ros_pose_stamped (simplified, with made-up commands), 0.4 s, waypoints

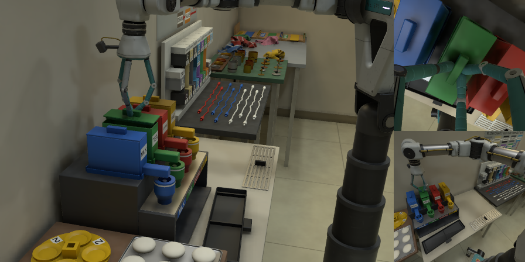R 696 -54 340, 4 2 -100, -44 -90 -4, 8, tips 0 -15 199, 6 7 197, -4 7 197. Base. Camera 765 1079 742, -20 -91 -37, -98 20 3
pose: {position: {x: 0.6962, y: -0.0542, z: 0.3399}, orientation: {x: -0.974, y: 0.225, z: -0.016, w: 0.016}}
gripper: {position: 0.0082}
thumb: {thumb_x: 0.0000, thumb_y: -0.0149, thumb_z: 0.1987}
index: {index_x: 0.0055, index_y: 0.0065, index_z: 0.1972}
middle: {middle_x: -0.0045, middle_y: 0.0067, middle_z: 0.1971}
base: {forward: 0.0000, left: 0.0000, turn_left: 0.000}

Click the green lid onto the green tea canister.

pose: {position: {x: 0.7002, y: -0.0539, z: 0.3338}, orientation: {x: -0.974, y: 0.223, z: -0.024, w: 0.012}}
gripper: {position: 0.0000}
thumb: {thumb_x: 0.0000, thumb_y: 0.0013, thumb_z: 0.1929}
index: {index_x: -0.0065, index_y: -0.0048, index_z: 0.1907}
middle: {middle_x: 0.0082, middle_y: -0.0046, middle_z: 0.1902}
base: {forward: 0.0000, left: 0.0003, turn_left: 0.000}
